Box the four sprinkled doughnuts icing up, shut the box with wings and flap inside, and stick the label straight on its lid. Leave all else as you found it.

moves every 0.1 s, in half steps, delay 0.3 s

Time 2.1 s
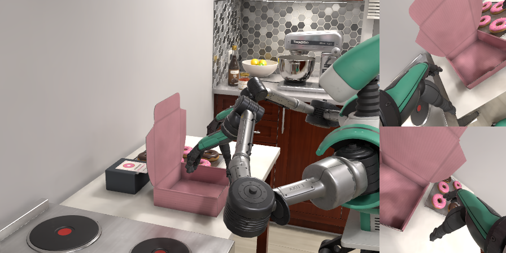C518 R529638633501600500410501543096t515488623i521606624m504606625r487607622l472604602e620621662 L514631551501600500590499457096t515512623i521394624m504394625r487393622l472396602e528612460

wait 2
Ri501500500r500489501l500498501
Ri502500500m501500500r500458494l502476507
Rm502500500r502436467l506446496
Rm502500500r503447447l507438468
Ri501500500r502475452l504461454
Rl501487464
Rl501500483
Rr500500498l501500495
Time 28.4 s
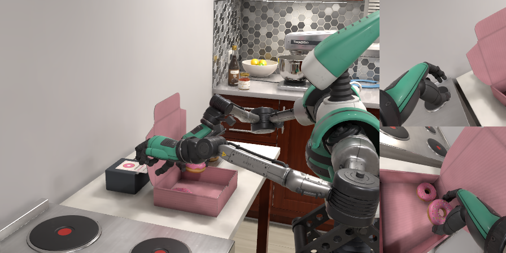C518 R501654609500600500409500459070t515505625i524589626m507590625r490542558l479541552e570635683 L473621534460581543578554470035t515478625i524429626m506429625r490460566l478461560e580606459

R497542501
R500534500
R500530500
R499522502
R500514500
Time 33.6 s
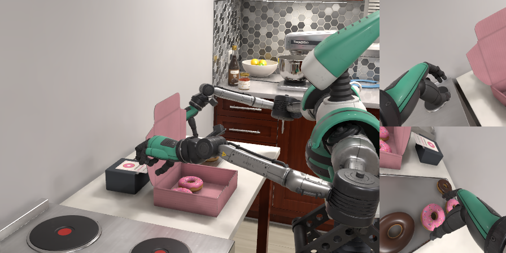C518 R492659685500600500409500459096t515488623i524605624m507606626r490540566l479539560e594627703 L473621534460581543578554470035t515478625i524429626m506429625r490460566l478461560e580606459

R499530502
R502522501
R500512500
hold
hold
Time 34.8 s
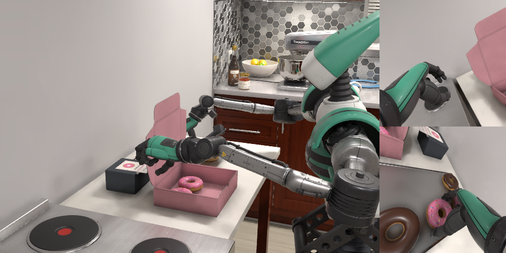C518 R492668685500600500409500459084t515497624i524595626m507596625r490540566l479539560e595630703 L473621534460581543578554470035t515478625i524429626m506429625r490460566l478461560e580606459

Rt500511501i500496500m500495500r500500497l500500497
Rl501500497
Ri500495500m500494500r500500497
Rt500509500i500495501m500493500r500500497l501501497
Ri500495501
Rr500500497
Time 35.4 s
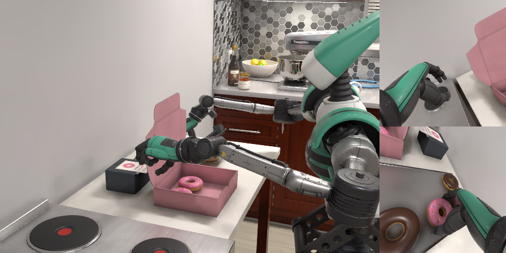C518 R492668685500600500409500459078t515501625i524594625m507594625r491540562l480539557e595630703 L473621534460581543578554470035t515478625i524429626m506429625r490460566l478461560e580606459

Rt500506500i500497500m500496500r499500497l500500498
R500494500t500505500r499501498
R500482500l500501499
R501458498r500502499l500501499
R503432499t500507500i500496500m499495500
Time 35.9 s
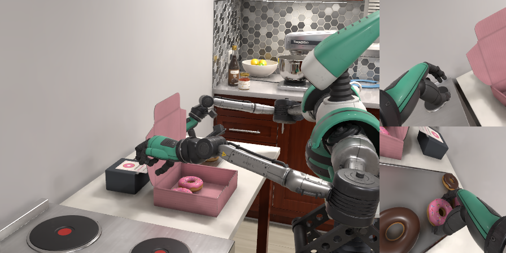C518 R492668685500600500409500459075t515502624i524593626m507593625r490540559l479540553e595630703 L473621534460581543578554470035t515478625i524429626m506429625r490460566l478461560e580606459

R511418485
R525422461
R542444433e519478512
R552470415e527484514
R557490407e528490512
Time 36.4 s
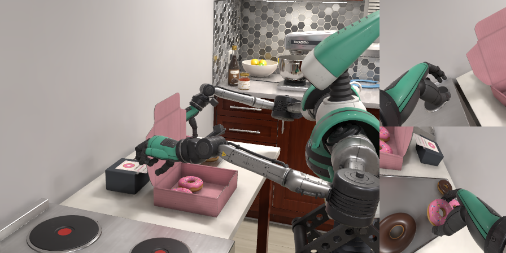C518 R494652681499600500409499459073t515503624i524591625m506591625r490542558l479541552e595626704 L473621535460581543578554470035t515478625i524429626m506429625r490460566l478461560e580606459

R559498403
R556496404
R555496402
R550496399t500507500i500496500m501495499
R537498394
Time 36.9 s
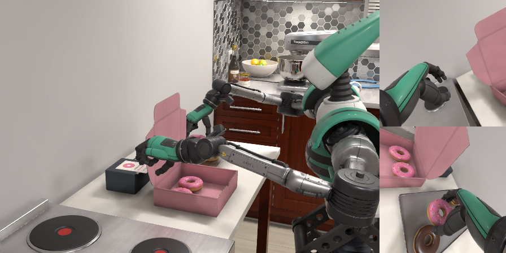C518 R508648658499600500409499459072t515504624i524591625m506591625r490542558l479541552e601623707 L473621535460581543578554470035t515478625i524429626m506429625r490460566l478461560e580606459

R521500391
R506500389499498497500
R498500388
R492502388
R492502388
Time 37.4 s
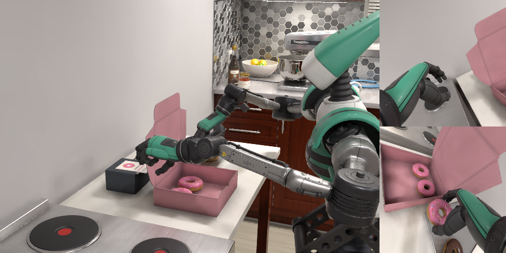C518 R515648628500600500409500459070t515504624i524590625m507589625r490542558l479541552e590629701 L473621534460581542578554470035t515478625i524429626m506429625r490460566l478461560e580606459

R492500388
R492500388e426504425
R492502388
R493502395
R494500402
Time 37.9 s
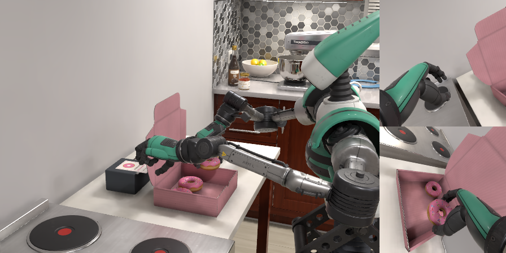C518 R513648602501600500409500459070t515505624i524589625m507589625r490542558l479541552e569634683 L473621534460581542578554470035t515478625i524429626m506429625r490460566l478461560e580606459

R495500421
R497500446
R499500471
hold
hold
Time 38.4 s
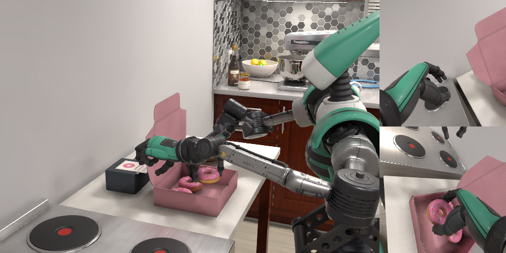C518 R512649580500600500409500459070t515505624i524589625m507589625r490542558l479541552e557633665 L473621534460581543578554470035t515478625i524429626m506429625r490460566l478461560e580606459

hold
Rt501508500i499496500m499495500
R500500500
R500508500
R500520500
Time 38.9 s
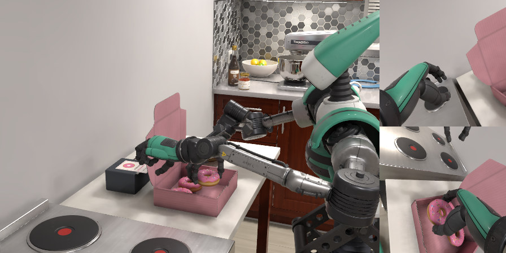C518 R512649578500600500409500459069t515505624i524589625m507589625r490542558l479541552e557634664 L473621534460581543578554470035t515478625i524429626m506429625r490460566l478461560e580606459

R499540502
R500556500
R500558500
R500552500
R500544500
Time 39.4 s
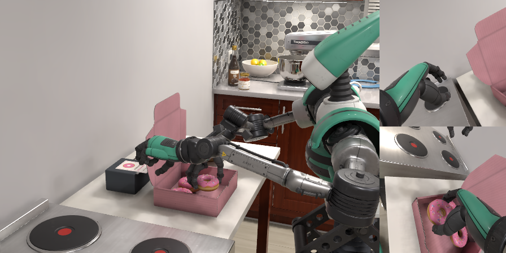C518 R511658578500600500409500459068t516505624i523589625m506588625r490542558l479541552e559637665 L473621534460581543578554470035t515478625i524429626m506429625r490460566l478461560e580606459

R502536501t499508501e508508506
R500524500
R499514502
R500508500
hold
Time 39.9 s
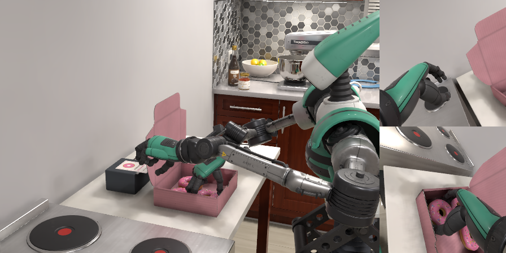C518 R511667578500600500409500459068t515506625i523588625m506588625r490542558l479541552e562641667 L473620534460581543578554470035t515478625i524429626m506429625r490460566l478461560e580606459

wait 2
Rt500503500i500498500m500498500
Rt500499500i500501500m500499500
Rm500501500
Rt500499500i500502500m500502500
Rt500498500i500503500m500503500
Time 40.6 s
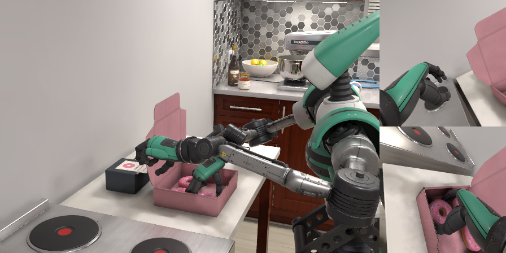C518 R511668578500600500409500459068t515505625i523588625m506588625r490542558l479541552e562641667 L473621534460581543578554470035t515478625i524429626m506429625r490460566l478461560e580606459

Rt500497500i500503500m500503500
Rt500491500i500509500m500509500r500500502l500499502
Rt500490500m500509500r500500504l500499503
Rt500493500i500507500r500499503
hold
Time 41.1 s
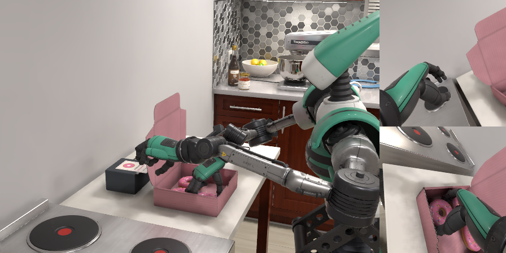C518 R511668578500600500409500459078t515501625i523594625m506593625r490542558l479541553e562641667 L473621534460581543578554470035t515478625i524429626m506429625r490460566l478461560e580606459

R502494501r500500502l500500502
R502482501r500500502
R500458500
R501432498r500500502l500500502
R503420514r500500502
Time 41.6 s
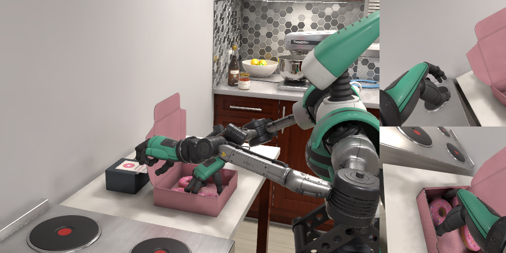C518 R511667579500600500409500459092t515493625i523601625m506600625r490541562l478540557e562641667 L473621534460581543578554470035t515478625i524429626m506429625r490460566l478461560e580606459

R506422542500502500500
R507442575r500500502l501500501
R510470598499502502500
R510492609r500499501e558492588
R510498613502502501500
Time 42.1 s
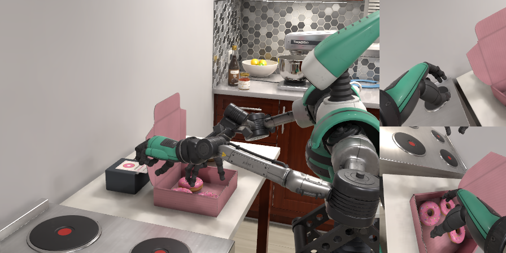C518 R512649586500600499408499460092t515494625i523601625m506600625r490541565l478540559e561635671 L473621534460581543578554470035t515478625i524429626m506429625r490460566l478461560e580606459

R510496613502502501500
R511498611500502500500
R511496611499502502500
R510496613
R504498613500502500500
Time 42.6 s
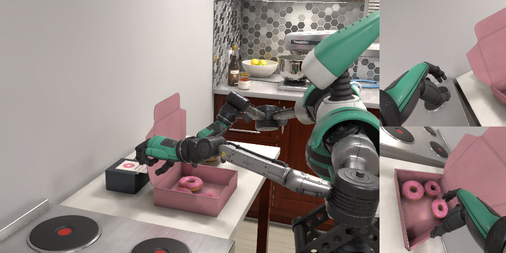C518 R515648615498600499408498461092t515494625i523601625m506600625r490540566l479540559e579632692 L473621534460581543578554470035t515478625i524429626m506429625r490460566l478461560e580605459

R494500611500502500500
R477502605499502502500
R456504598499504502500
R438506593
R426506586
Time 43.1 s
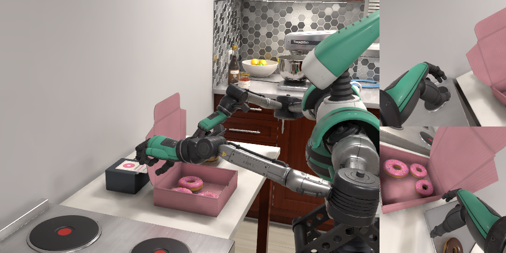C518 R514647643496600499407496463092t515494625i523601625m506600625r490540566l479540559e600625706 L473620534460581543578554470035t515478625i524429626m506429625r490460566l478461560e580605459

R424506581499502502500
R423508578e466504488
R422508580501504503500
R422508580
R422508580501502503500
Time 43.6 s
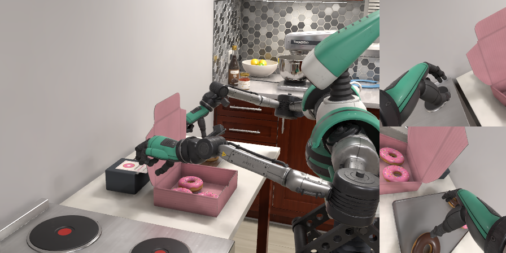C518 R496649665496600498407495465092t515494625i523601625m506600625r490540566l479540559e596626704 L473621534460581542578554470035t515478625i524429626m506429625r490460566l478461560e580605459

R422508580500502504500
R424508576
R431508568501504503500
R444506554
R463502536501502503500
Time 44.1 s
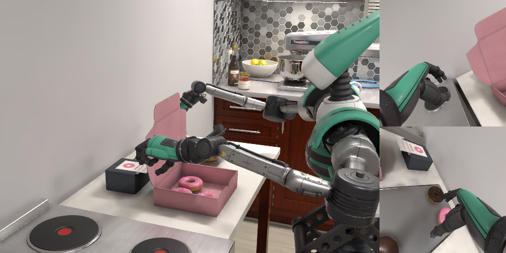C518 R476652686494600497406494466092t515494625i523601625m506600625r490540566l479540559e582626697 L473620534460581542578554470035t515478625i524429626m506429625r490460566l478461560e580605459

R479500519
hold
hold
hold
R498506499t500495498i500504499m500506500
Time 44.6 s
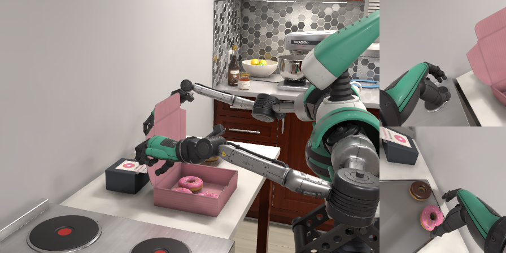C518 R468653695494600497406493467092t515494625i523601625m506600625r490540566l479540559e573623692 L473621534460581542578554470035t515478625i524429626m506429625r490460566l478461560e580605459

R497514501
R496528500i500504499
R494538498
R494544498t500499500
R497544501
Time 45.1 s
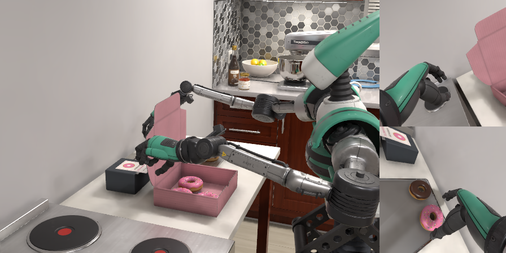C518 R467655695493600498406493467096t515489623i523604624m506606625r490540566l479540559e573624691 L473621534460581543578554470035t515478625i524429626m506429625r490460566l478461560e580605459

R499538502
R500530500
R500522500
R500514500
hold
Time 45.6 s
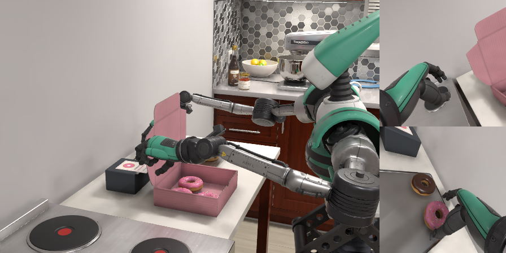C518 R466666695493600498406493467096t515488623i523605624m506606625r490540566l479540559e573628690 L473621534460581543578554470035t515478625i524429626m506429625r490460566l478461560e580605459

R501500498
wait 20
Rt500509501i500492501m500496500
Rt500510501i500491501m500490500
Ri500492501m500488500
Rt500505500i500495500m500494500
